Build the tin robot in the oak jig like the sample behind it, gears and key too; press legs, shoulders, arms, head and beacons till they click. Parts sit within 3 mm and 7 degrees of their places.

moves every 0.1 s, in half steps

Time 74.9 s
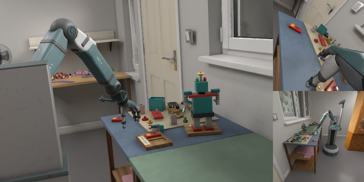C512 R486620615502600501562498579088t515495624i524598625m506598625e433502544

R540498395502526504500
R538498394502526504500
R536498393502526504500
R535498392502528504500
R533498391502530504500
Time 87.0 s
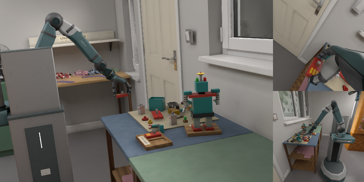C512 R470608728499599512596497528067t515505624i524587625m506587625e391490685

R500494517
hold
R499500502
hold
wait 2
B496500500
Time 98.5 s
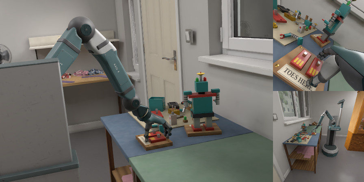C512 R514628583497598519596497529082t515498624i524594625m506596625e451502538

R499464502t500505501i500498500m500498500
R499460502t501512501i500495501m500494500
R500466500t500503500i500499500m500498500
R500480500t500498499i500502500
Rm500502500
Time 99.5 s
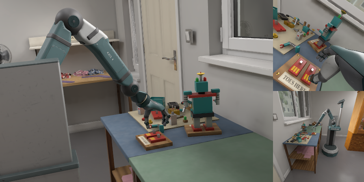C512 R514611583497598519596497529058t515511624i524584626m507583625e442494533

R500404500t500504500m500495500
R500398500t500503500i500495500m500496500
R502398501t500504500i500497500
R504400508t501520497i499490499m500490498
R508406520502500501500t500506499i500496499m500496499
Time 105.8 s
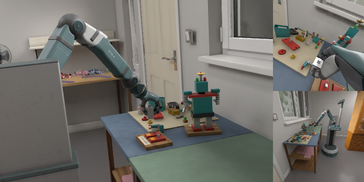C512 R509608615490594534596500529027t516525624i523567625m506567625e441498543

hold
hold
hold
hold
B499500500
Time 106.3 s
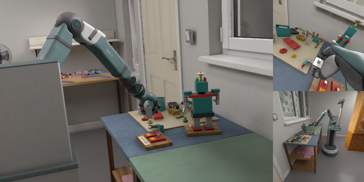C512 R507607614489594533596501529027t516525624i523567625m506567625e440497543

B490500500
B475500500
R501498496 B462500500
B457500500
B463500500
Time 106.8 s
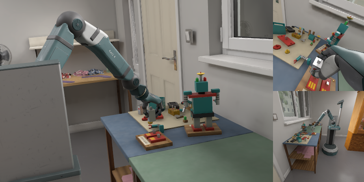C512 R511607600489594533596501529027t516525624i523567625m506567625e444497529

B478500500
hold
hold
hold
hold
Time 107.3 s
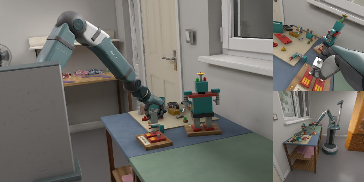C512 R513607595489594533596501529027t516525624i523567625m506567625e445497524

hold
hold
R498520506
R498540511
R499544512
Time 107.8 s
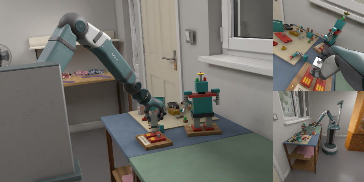C512 R513611596489594533596501529027t516525624i523567625m506567625e447499526

R499534509501500498500
R498522503
R499514502
R500510500500500500500
R500506500
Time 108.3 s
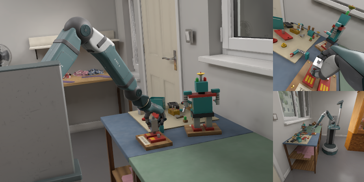C512 R513618597489593534596501529027t516525624i523567625m506567625e450503529

hold
Rt500515496m500493498
hold
hold
R500512500
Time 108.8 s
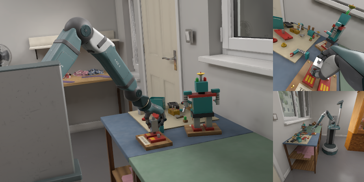C512 R513618597489593534596501529027t515525624i524567625m506568625e450503529

R500522500
R500518500
hold
hold
Rt501507498i499496499m500496499
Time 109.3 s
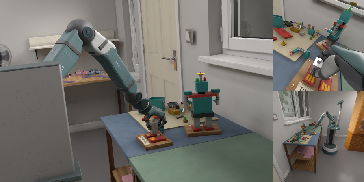C512 R513621597489593534596501529027t515525624i523567625m506568625e451504530

Rt500499500i500499500m500499500
Rt500498500i500502500m500502500
Rt500496500i500505500m500505500
hold
hold
Rm500502500
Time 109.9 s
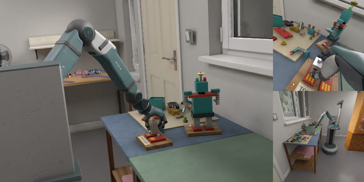C512 R513621597489593534596501529037t515521624i523572625m507573625e451504530

Ri500501500
R500488500
R500470500
R500460500
R500462500
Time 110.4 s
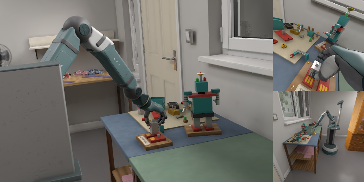C512 R513615597489593534596500529038t515520624i523573625m507574625e449502528

R500472500i500501500
hold
hold
hold
hold
R496496499496492495500t500499500m500501500
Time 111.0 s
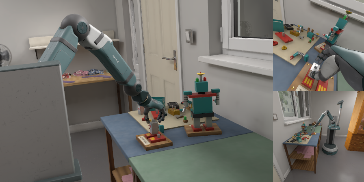C512 R513612597489593534596501529038t515520624i523574625m507574625e447500527

R489492498491484489500
R488488497488478485500
R485486497487474484500
R485488497487474484500
R485488497488474482500
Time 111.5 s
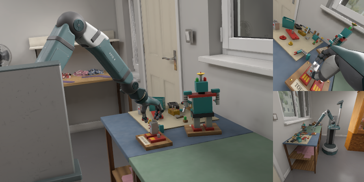C512 R510610596496597522587492549040t515520624i523574625m507575625e444497525

R483486496486474481500
R483488496485474483500
R485490497487476484500
R488494497490480486500
R491506499494488491500
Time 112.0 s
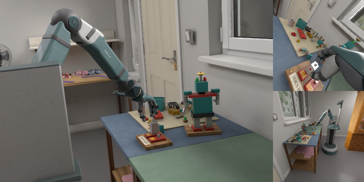C512 R506607594508599511572486568040t515520624i523574625m507575625e441495523

R496518499498494496500
R497524501498498499500
R498524499
R497528498
R496534499m500501502
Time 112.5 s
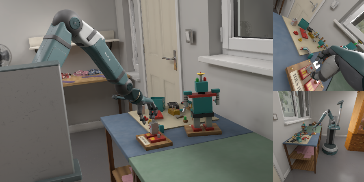C512 R506610594512599511569484570039t515520624i523574625m506573622e442496525

R494538498m500502504
R493540496
R492540497m500501506
hold
R494532498m499501507
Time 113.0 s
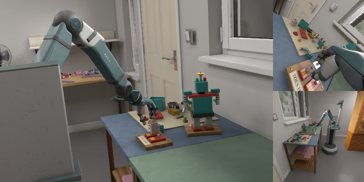C512 R506610594514598513569481570039t515520624i523574625m507574622e443496525

R494524498m499502507
R496516499m499502507
R497510501
R500506500
R500504500
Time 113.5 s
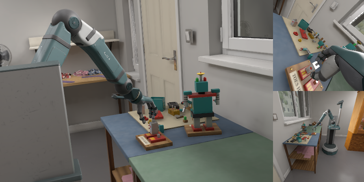C512 R506609594512599511569484571039t515520624i523574625m506573628e441495524

R500494500m500504502
R500484500m500504501
R502474501m500501498
R500470500m500498496
R500480500
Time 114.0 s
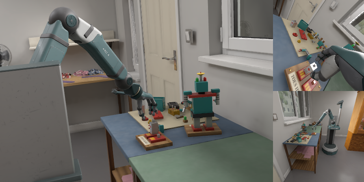C512 R506604594510599510570486570040t515520624i523574625m506575627e439493522

hold
hold
hold
hold
R501502527502502504500t500496501i500504501m500504500
R505504557506504509500
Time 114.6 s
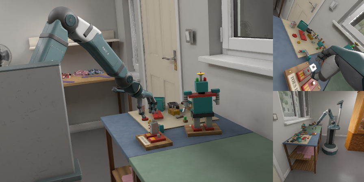C512 R506603596509599510570487570041t515519624i523575625m506575625e439494522

R510506579508504510500
R508506588508506513500i500501500
R508506592508508513500
R508506595508508513500
R510506593508508513500
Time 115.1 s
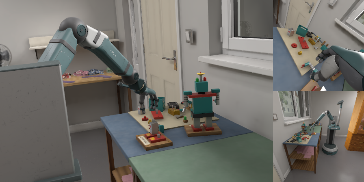C512 R508604620497599517576491565048t515515625i523578626m506578625e445504535

R510506593508508513500
R510506593508510513500
R508506592508510513500
R508506588508510513500
R507504582507508512500
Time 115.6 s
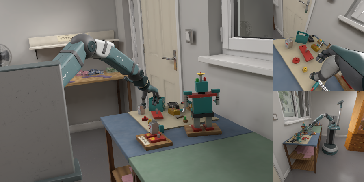C512 R510606645486596524582497557048t515516625i523578626m506578625e449520548

R505504564506506509500
R504504544504506505500
R502500523
hold
hold
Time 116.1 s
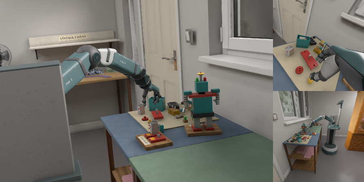C512 R511607655483595527584500554048t515516625i523578626m506578625e451529554

hold
R500500500500500500500 B501500500
B508500500
B522500500
B537500499
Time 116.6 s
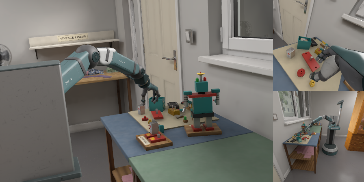C512 R509606661483595527584500554048t515516625i523578626m506578625e450529558

B549500499
B555500499
B557500499
B553500499
B546500499
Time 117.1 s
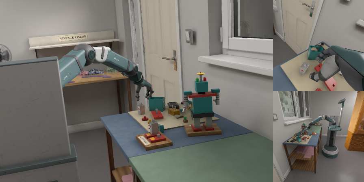C512 R502607689483595527584500554048t515516625i523578626m506578625e442529585

B534500500
B520500500
hold
hold
hold
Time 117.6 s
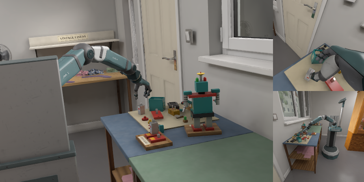C512 R500606696483595527584500554048t515516625i523578626m506578625e440529594

hold
hold
hold
R497530501502502501500
R496562502503504502500
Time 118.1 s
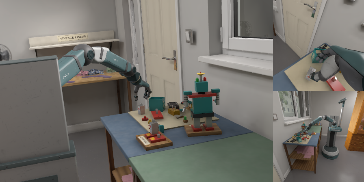C512 R500611696482594528585500553048t515516625i523578626m506578625e440530595

R496578502503504502500
R496572502503504502500
R497556501
R500540500
R501520498
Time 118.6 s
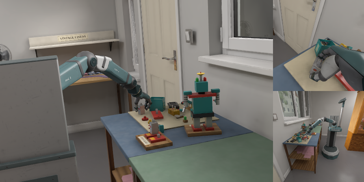C512 R499626697482594530586500551048t515516625i523578626m506578625e441538598

hold
hold
R500500500
Rt500506500i500494500m500495500
hold
Rt500506500i500494500m500495500
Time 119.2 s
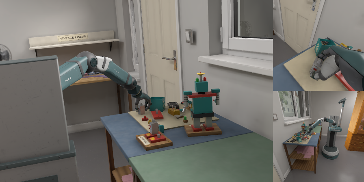C512 R499627697482594530586500551038t515520625i523573626m506574625e442539598

Rt500506500i500494500m500495500
Rt500506500i500494500m500495500
Rt500506500i500493500m500495500
Rt500501500i500498500m500495500
Rt501505499i500497499m500499499
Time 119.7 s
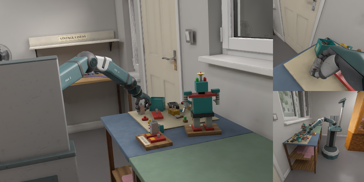C512 R499626697482594530586500551029t515523625i524567626m506568626e442539598

Rt501512497i499494498m500497498
Rt502518495i499492497m500495497
R500496500t502518495i499491498m500493498
R499476494
R497458483i499490498
